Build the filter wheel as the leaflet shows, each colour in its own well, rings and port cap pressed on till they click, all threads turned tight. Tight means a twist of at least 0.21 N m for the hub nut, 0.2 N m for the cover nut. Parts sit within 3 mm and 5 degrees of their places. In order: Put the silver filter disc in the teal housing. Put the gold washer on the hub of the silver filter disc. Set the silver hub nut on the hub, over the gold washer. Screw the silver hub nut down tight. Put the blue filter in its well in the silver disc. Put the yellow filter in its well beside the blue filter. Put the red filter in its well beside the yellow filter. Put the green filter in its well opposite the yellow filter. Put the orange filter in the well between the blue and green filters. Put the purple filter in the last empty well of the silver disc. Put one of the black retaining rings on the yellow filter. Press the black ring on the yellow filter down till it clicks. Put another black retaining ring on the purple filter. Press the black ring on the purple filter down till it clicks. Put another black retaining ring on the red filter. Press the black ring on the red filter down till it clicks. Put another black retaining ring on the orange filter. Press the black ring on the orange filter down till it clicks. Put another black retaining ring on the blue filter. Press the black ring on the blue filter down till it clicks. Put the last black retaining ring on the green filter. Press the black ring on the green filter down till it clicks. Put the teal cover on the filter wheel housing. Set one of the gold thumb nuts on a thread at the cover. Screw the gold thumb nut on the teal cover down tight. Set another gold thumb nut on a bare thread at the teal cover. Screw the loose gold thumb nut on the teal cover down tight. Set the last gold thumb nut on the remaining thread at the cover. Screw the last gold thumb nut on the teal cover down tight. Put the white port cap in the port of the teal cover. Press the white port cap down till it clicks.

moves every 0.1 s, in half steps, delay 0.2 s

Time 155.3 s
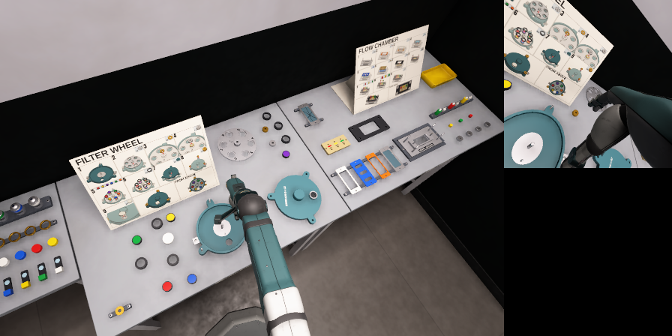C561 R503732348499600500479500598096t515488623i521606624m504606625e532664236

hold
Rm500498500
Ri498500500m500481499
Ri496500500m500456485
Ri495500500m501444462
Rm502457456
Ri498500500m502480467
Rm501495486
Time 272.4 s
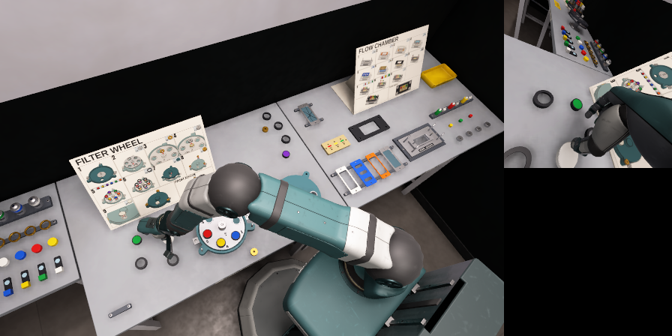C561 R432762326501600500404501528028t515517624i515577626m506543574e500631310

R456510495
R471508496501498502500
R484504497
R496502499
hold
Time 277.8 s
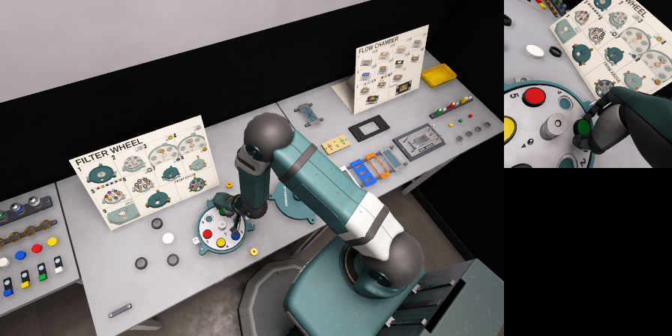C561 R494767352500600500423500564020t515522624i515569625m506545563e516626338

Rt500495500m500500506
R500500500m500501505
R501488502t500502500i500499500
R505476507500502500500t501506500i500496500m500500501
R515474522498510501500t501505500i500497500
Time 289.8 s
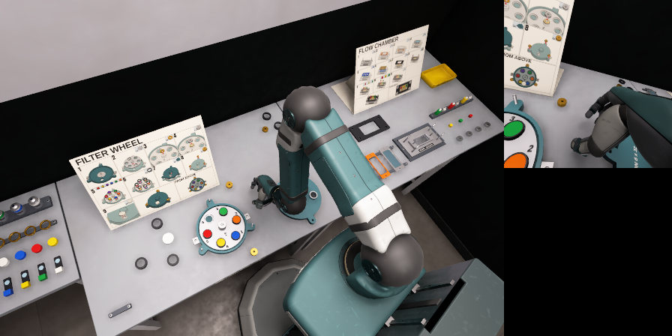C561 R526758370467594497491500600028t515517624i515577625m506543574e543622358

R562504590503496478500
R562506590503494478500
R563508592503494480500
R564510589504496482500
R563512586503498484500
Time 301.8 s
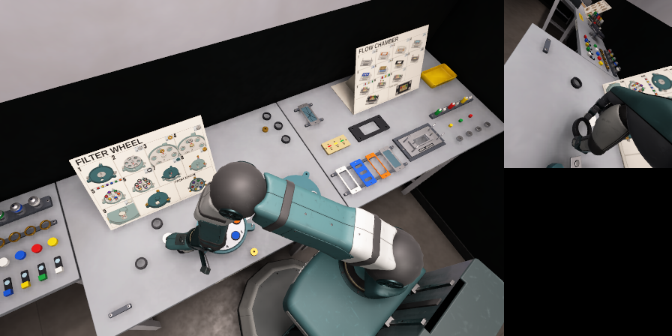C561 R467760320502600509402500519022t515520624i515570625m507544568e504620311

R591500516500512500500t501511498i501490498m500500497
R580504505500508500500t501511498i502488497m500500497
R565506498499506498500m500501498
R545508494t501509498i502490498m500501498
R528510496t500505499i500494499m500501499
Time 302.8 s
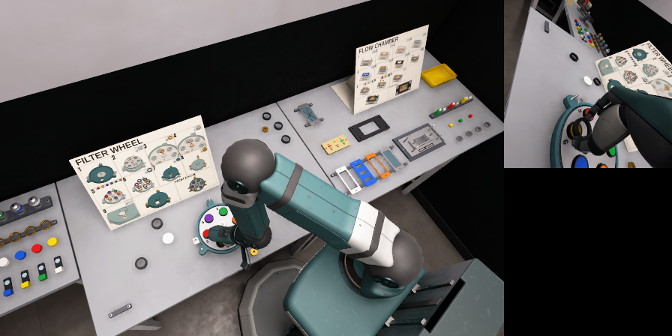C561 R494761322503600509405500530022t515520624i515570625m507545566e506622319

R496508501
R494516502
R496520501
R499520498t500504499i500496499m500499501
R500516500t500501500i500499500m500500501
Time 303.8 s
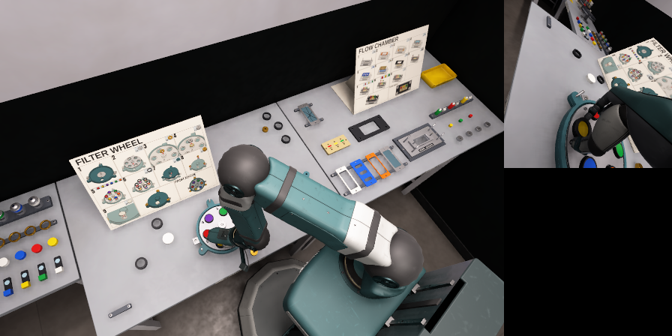C561 R493767322503600509404500530028t515516624i515574626m507545566e505627320

R500500500t500501500m500499507
hold
R500498500
R500490500m500500501
R500482500500502500500
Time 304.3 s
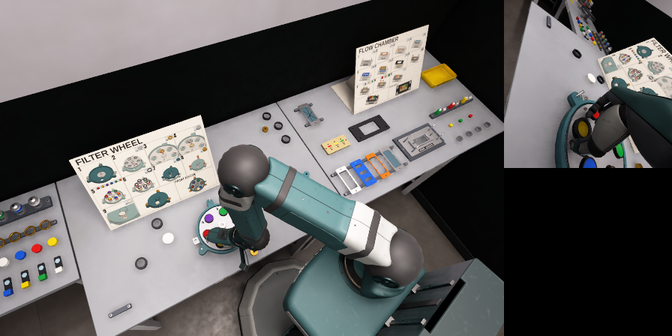C561 R493767322503600509404500530030t515516624i515578626m507544573e505627320

R501482502498504501500
R503488501496506501500t500506500i501493500m499500501
R501494502496506501500t500512500i501487500
R501498502496506501500m500500501
R502498499496506501500t500509500i500494500
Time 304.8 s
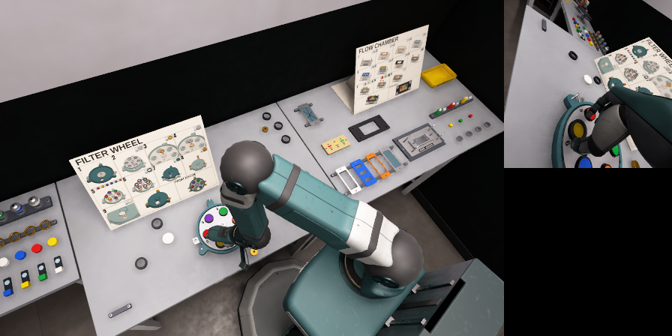C561 R493763323502600506406500533022t515520624i515572626m506543574e506623320

R502500499496506501500t500503500i500496500
R501500502496506501500t499500500i500499500
R501502502496506501500t500502499i500494499m500500499
R503502501498504501500t500499500i500499500m499500500
R503502501498504501500t500503499i500495499m500500499
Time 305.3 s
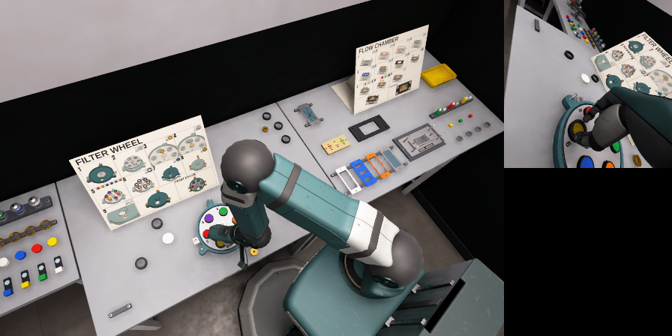C561 R493763323501600502408500539010t515529624i516563625m507544574e506624320

R501502502496506501500t500501500i500502500m500500501
R501502502
R502504499498502501500t500500501
R502504499498502501500
R500506500m500500499
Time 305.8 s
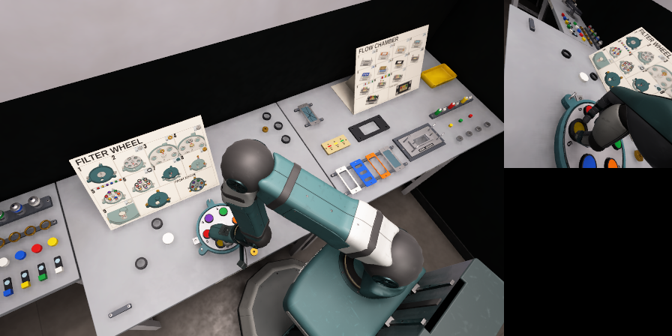C561 R493764323500600500409500542009t515530624i516564625m506544575e506624321

R500508500i499500500
R500512500500500500500
R501516502
R501518502i499501501
R502520499i499502501
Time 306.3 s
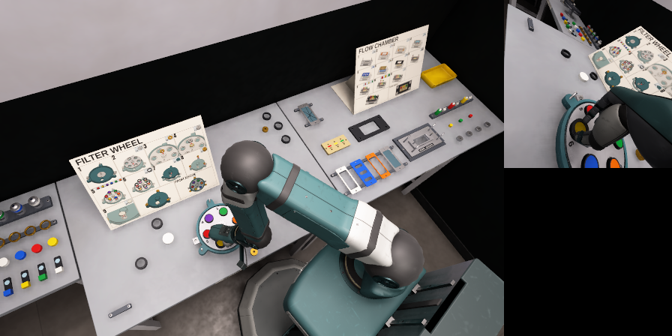C561 R493765323499600500409499542010t515528625i515563625m506544574e506626321

hold
Rt501503499i499504502
hold
Rt501504499i499505502
R504518499t501498499i499512501
R504506499t501492499i499519501
R498492501t501496499i499515501
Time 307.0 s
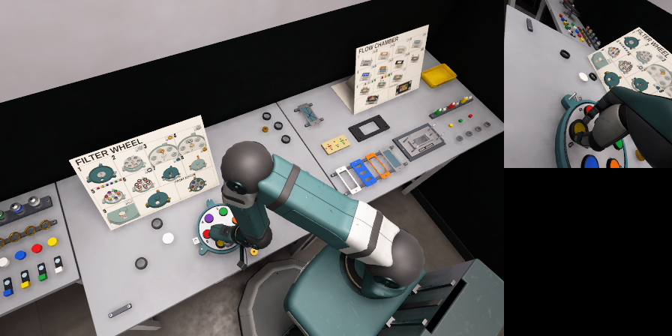C561 R493765323498600501410498543010t515528624i515562625m506544574e506626321

R474482510501496497500t500487500i500523500
R450478516503492497500i500507499
R427484522505488496500i501502500
R410492526508486497500i500496500
R403498527509484497500
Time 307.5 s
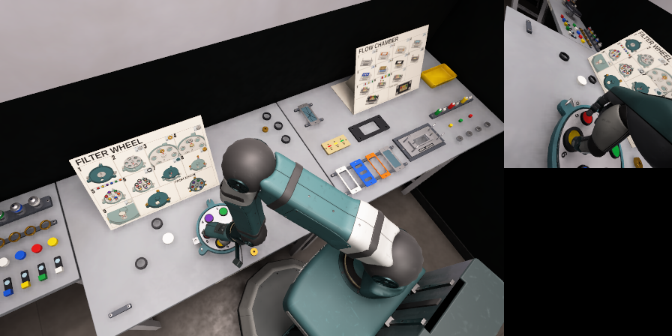C561 R486761325501600502408500539034t515515624i515584625m506544574e507620319

R403502527509482497500
R405504526512482498500
R405506526512482498500
R405508526510484498500
R410510522508486499500
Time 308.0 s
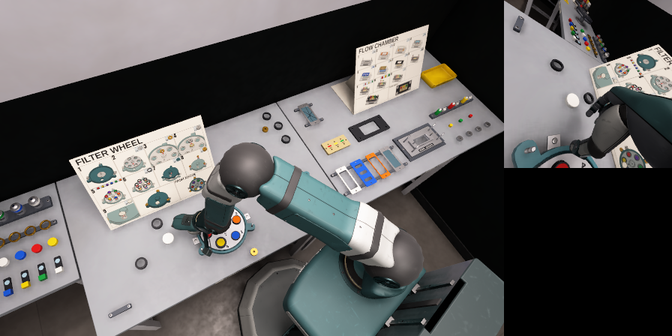C561 R457762334503599512402501521034t515513624i515581626m506544574e504624317

R422508520509488501500
R436508517507492502500
R455510512503496501500
R473510508
R486506503
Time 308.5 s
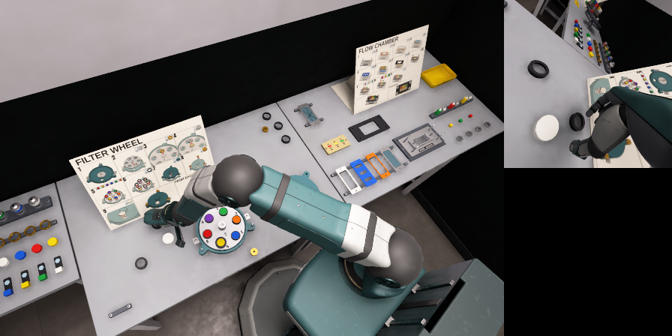C561 R438764339503598518401500512034t515513624i515581626m506544574e502633316

hold
hold
R500500500
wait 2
R498508501
R498518501
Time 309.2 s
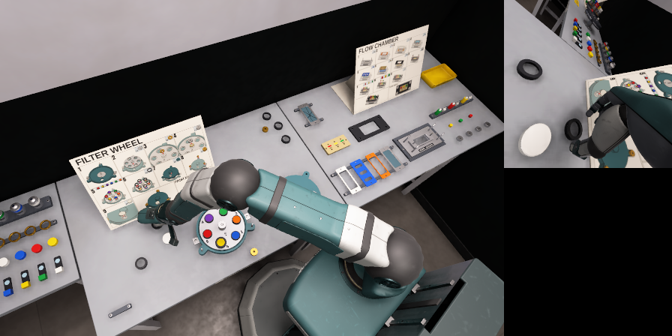C561 R436765340502598519401500512034t515513624i515581626m506544574e501635316

R498524501
R500524500t500505501i501495500
R500520500
R501514502t500505500i500495500
R501506502t500504500i500495500
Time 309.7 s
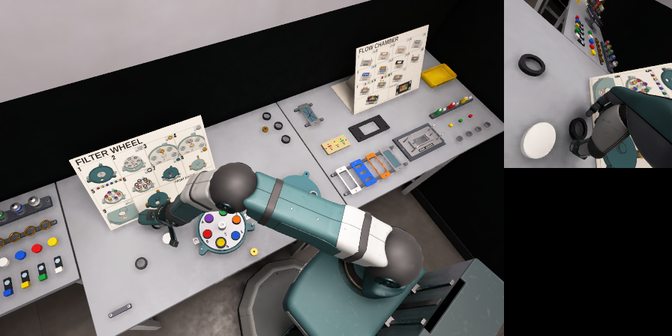C561 R435771340502598518401500512029t515516625i515577626m506544574e501640316

Rt500505500i500495500
Ri500494500
Rt500505500i500494500
Rt500506500i500494500
R500506500i500493500
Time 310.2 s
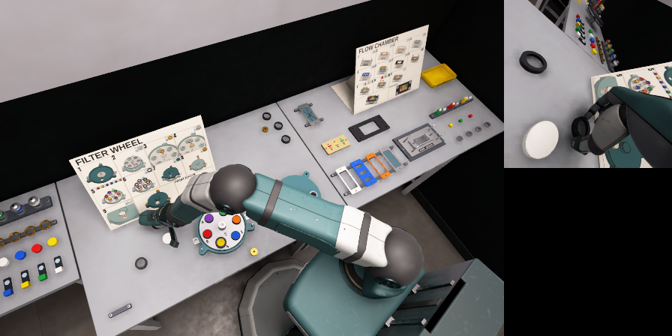C561 R435771340502598519401500512023t515520625i515572626m506543574e501640316

R502504499t500504499i500495499
R504494501t501509498i501492498m500500498
R509480501t501512497i502488496m500500497
R527470503500502500500t501510498i501490498m500500497
R553472504500504500500t501506499i501494499m500500497
R571476508500506500500t501505499i501496499m500500497
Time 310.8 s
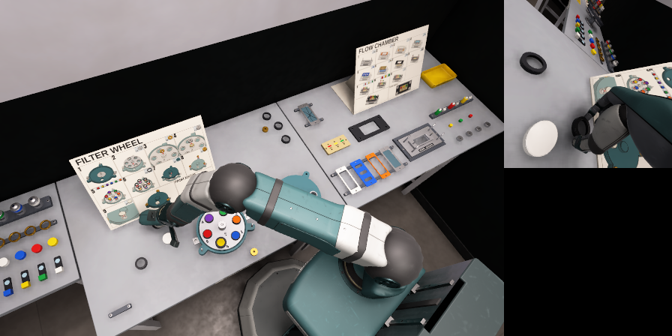C561 R438768340502598519401500513021t515521624i515569625m506544571e501636317

R584478510499508498500t501506499i501494499m500500497
R591482512499510498500t500507499i500493499m500500497
R596484512500510500500t500508499i500491499m500500497
R595488510500510500500t500509499i501490498m500500497
R590492512499512498500t501511498i502489497m500500497
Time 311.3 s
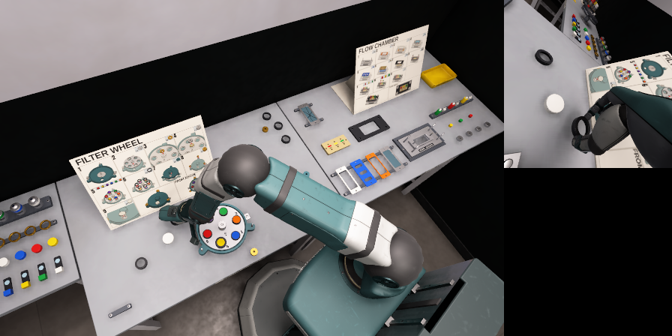C561 R458762342503598518402500519021t515521624i515570626m507544567e506624321

R576498511499510498500m500501498
R563500509500508500500m500501498
R545502507500506500500t501510498i501492498
R530504506499504498500t500506499i500495499
R517506505t500505499i500496499m500500501
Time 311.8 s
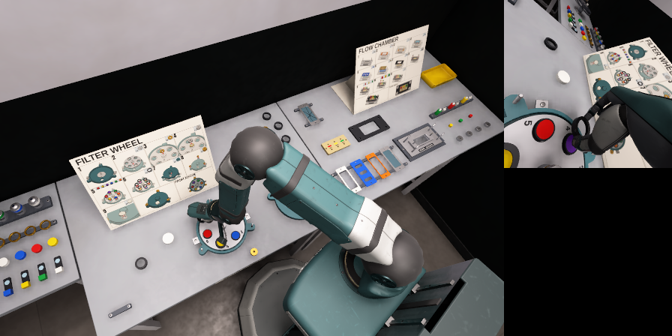C561 R479761344505598518404499528021t515521624i515569625m507545563e511621327

Ri500495499m500500502
Rm500500503
hold
hold
R499506504
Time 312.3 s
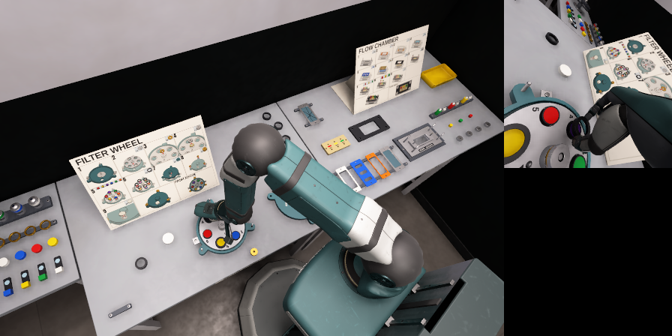C561 R482762344506598518404500529022t515521624i515570625m507545566e511621328

R498516505500502500500
R498520505
R499518503t500504500i501496500
R500516500t500501500i500499500
R500510500t500499500i500501500
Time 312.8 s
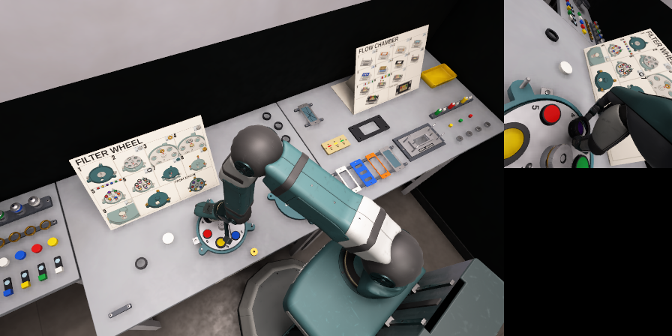C561 R481766345506598518405500530022t515520624i515570625m507545566e510625329

R500506500t500497500i500503500
Rt500495500i500505500
Rt500495500i500508500m500499504
Rt500497500i500510500m500499505
Rt501500500i500510500m500500506
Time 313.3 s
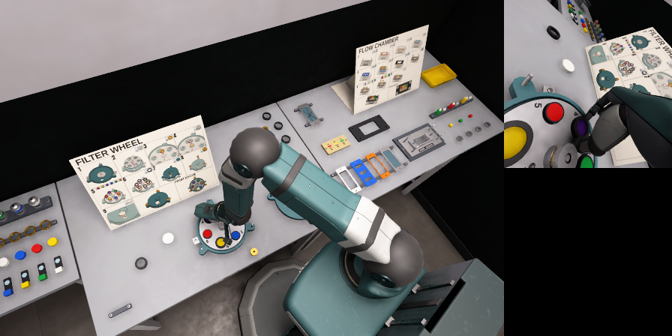C561 R481767345506598518405500530027t515516625i515571625m507544567e510626329

Ri500511501m500500504
R498500501i500512501m500500503
R498490501i500511501
R500482500498504501500i500501500
R502482499494508502500i500495500
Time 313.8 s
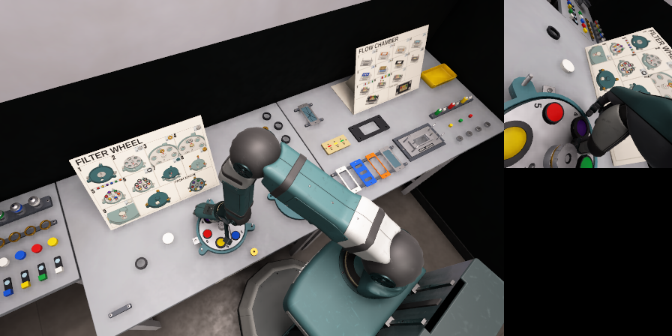C561 R481765345506598517405500531033t516516625i515584626m507544574e510625329

R500488500494510502500t500507500i500495500
R501494502494510502500t500512500i500488500
R501496502492512503500i500488500
R503498501492512503500t500506500i500488500
R503500501492510503500t500503500i500494500
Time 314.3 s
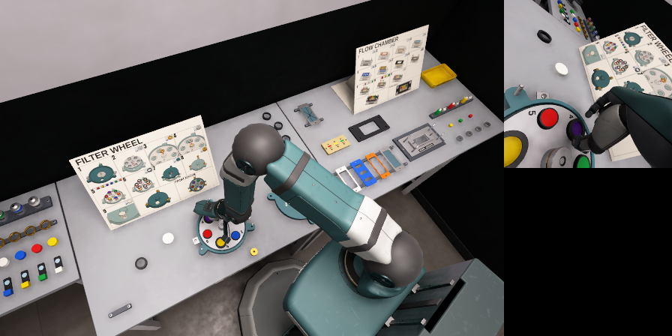C561 R481763345505599511408500539018t516525625i515572626m507544574e511622329

R501500502492510503500t500499500i500498500
R501500502493512505500t500505499i501495499
R500502500493510505500t500502500i500497500
R502502499495510504500t500504499i500496499
R501502502495508504500t500506498i500493498m500500498
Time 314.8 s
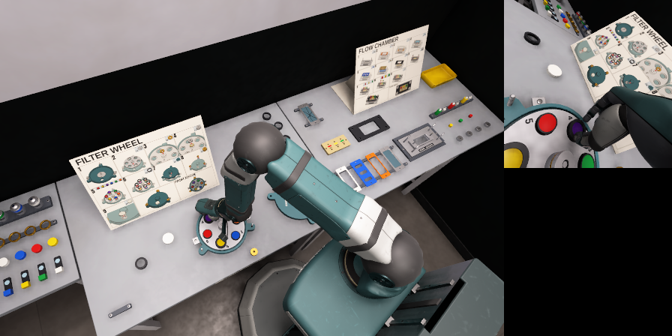C561 R481763345502600504413500549009t516529624i516564625m507544574e512622330

R501504502494508502500t499500500i499500500m500500501
R502504499496506501500
R502504499496504501500
R500506500
R500508500i500501500
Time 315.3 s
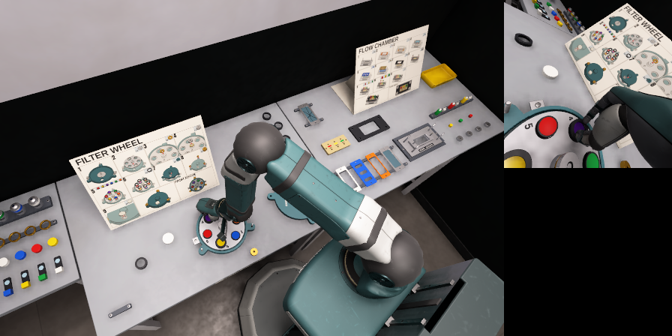C561 R482764345500600500416500554008t515530624i515563625m507544574e512623330

R502512499500500500500i500502500
R502516499
R500520500
R500520500t500499501i499502501
R502522499t500502500i500500501m500500499
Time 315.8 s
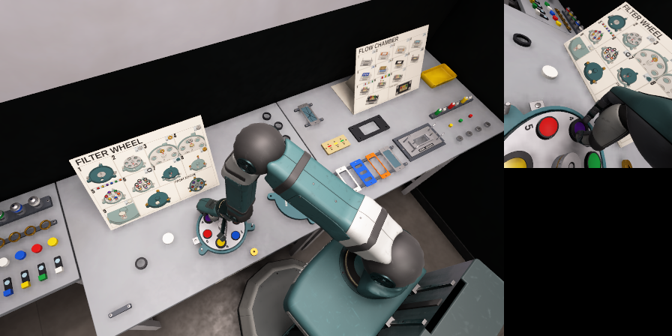C561 R481764345500600500416500554008t515530624i515563625m507544575e511624330

Rt501506499i501496499m500500497
Rt501510498i501492498
Rt501507498i501494498m500500497
R500520500t501506499i501496499
R497506503t501500500i500504501
R494490502t501494501i499509502m499500502
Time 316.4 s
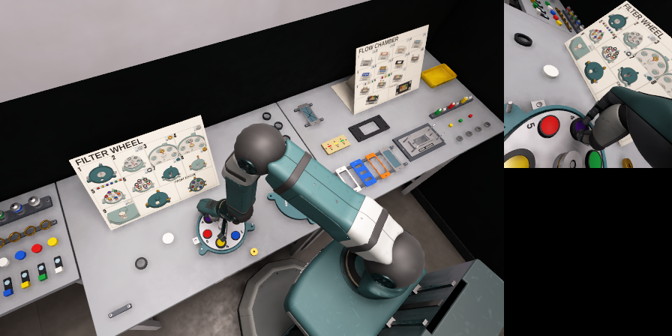C561 R482765344501600499416501554002t514534623i516557623m507544571e511624330

R482476492503494501500t501481501i499521502
R468464476504486501500t500481501i499519501
R447470460506478498500m500500502
R430484449506472498500
R421494441508470497500
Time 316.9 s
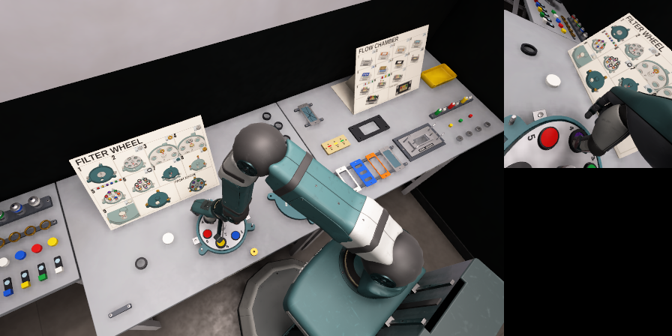C561 R473758339501600503410500543032t515515624i515580626m506544574e510619324

R420500438508468497500
R420504438509468497500
R419506436510468498500
R419510434508468499500
R421512435508470499500
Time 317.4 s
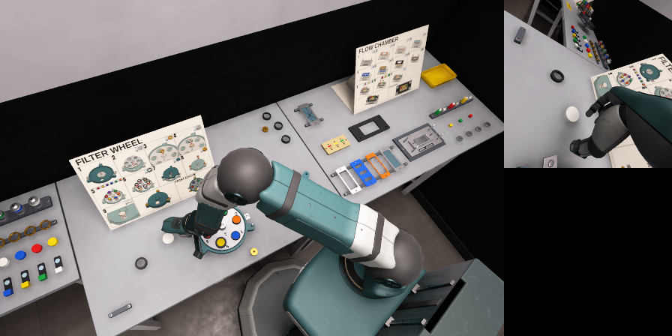C561 R451759323502599512401500514034t515513624i515580625m506544574e503621311

R424514438509474501500
R428516441507476502500
R437516449505482502500
R449514459503486501500
R466512470503492501500
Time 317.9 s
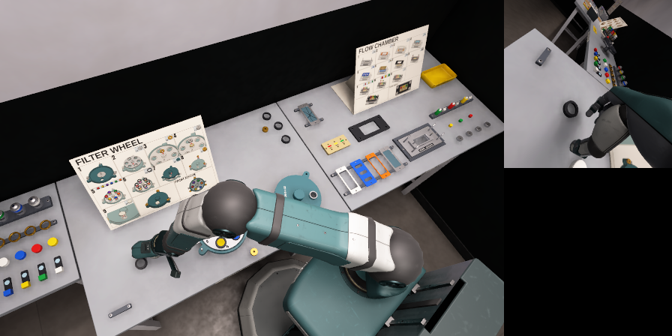C561 R432763308499598518400501492034t515513624i515580625m506544574e498630300

R480510480501496502500
R490506489
hold
hold
R500500500500500500500
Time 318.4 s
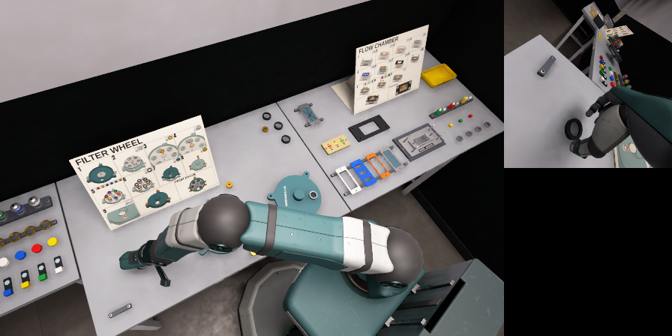C561 R427765305498598519401500488034t515513624i515580625m506544574e497634297

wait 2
R498508501
R498516501
R498522501
R498524501t500507500i500495500
R500520500
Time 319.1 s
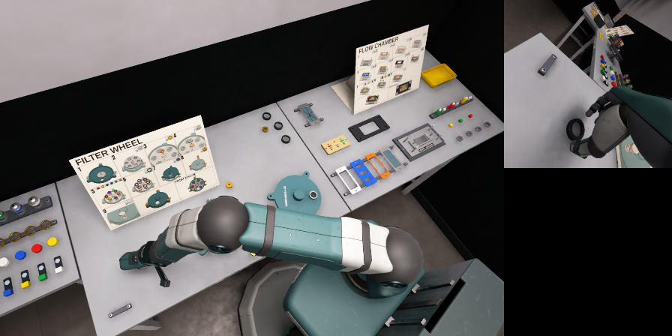C561 R427768305498598519401500488034t515513624i515580625m506544574e496638297

R503516501i500495500
Rt500504500i500495500
Rt500504500i500495500
hold
Rt500504500i500494500
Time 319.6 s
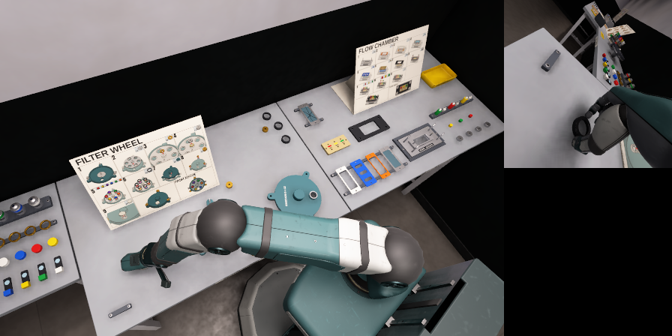C561 R427771305498598519401500488023t515521624i515574626m506544574e496640297

Rt500505500i500494500
Rt500501500i500498500
Rt501504499i501494499m500500499
R503492503t501508498i501490498m500500497
R511480507t501510498i501488498
R528472513500504500500t501510498i501489498m500500497
R551474522500506500500t501508499i501492499m500500497
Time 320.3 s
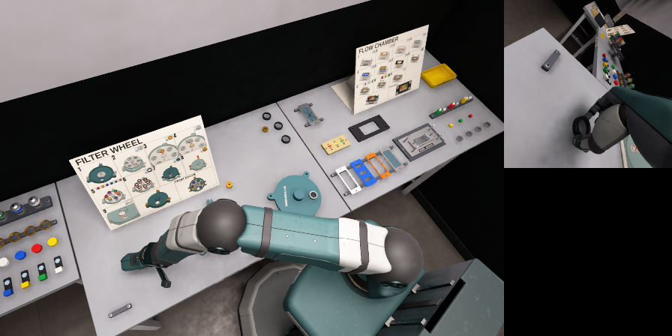C561 R428769305498598519401500489020t515523624i515572626m506544572e496638297

R567478531500508500500t501505499i501495499m500500497
R579482537500510500500t500506499i501494499m500500497
R588484543499512498500t500508499i501492499m500500497
R590486544499512498500t500509498i501491498m500500497
R588488545500514500500t501510498i501490498m500500497
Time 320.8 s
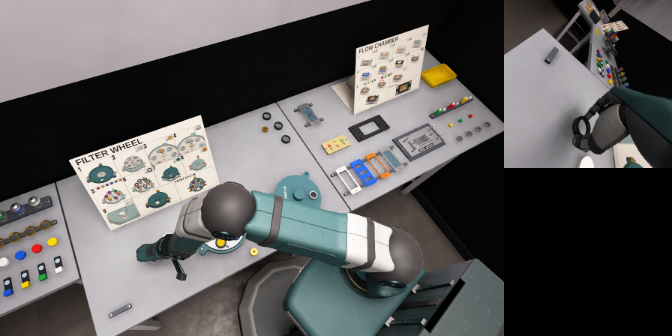C561 R444764312499598519400499496021t515522624i515572626m506544568e500626303

R588490545500514500500t501511498i501489498m500500497
R588492545499514498500t501512498i501489498m500501498
R586496543499516498500m500501498
R573498537500514500500
R560500531502512499500
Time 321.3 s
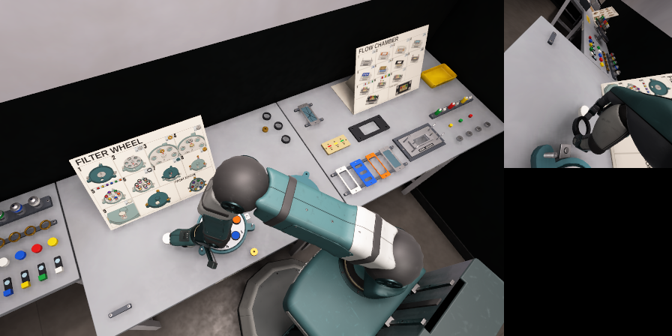C561 R468761323501598518400500509020t515523624i515571626m506544564e504620313

R542504523501508497500t501509498i501490498
R529506515499506498500t501506499i501494499
R516504509t501505499i501495499m500500502
R506502506m500499503
hold
